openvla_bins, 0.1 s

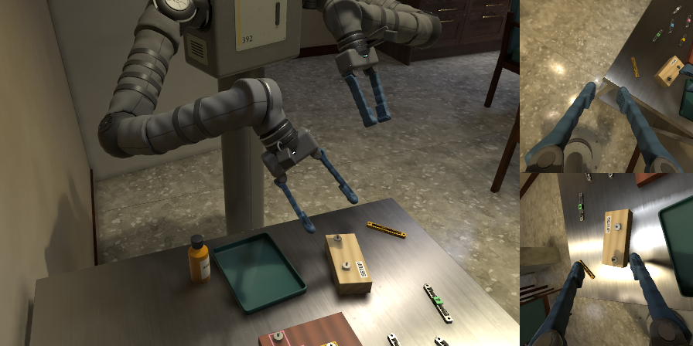R 132 71 835, 56 79 24, -82 57 4, 82. L 269 -128 1010, 32 95 1, -74 26 -62, 39. Camera 623, 0 -83 -55

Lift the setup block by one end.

132 128 129 123 127 141 169 127 136 127 132 122 123 80
